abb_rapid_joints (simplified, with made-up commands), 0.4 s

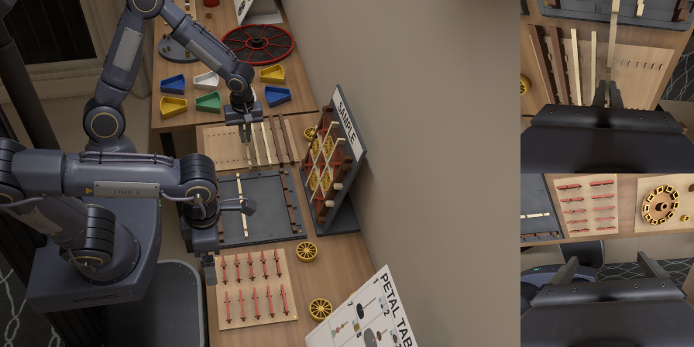R joints 4 -7 1 110 -21 76 1, 322 -307 239, 0 0 -100, 0 -100 0, 110. L joints 10 29 11 106 -35 49 -66, 447 236 62, 1 0 -100, -100 0 -1, 7. Torso joints 433. Base. Camera 372 -904 1073, 7 69 -72, 99 -13 -3
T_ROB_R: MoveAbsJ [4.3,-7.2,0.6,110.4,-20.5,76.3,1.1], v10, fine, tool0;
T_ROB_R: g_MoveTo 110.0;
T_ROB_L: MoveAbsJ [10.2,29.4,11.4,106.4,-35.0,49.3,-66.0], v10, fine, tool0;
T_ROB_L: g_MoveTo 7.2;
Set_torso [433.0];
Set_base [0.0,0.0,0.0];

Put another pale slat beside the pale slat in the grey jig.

T_ROB_L: MoveAbsJ [-2.2,34.6,11.9,105.3,-37.3,48.8,-51.6], v300, fine, tool0;
T_ROB_L: g_MoveTo 0.2;
Set_base [0.0,-0.1,0.0];
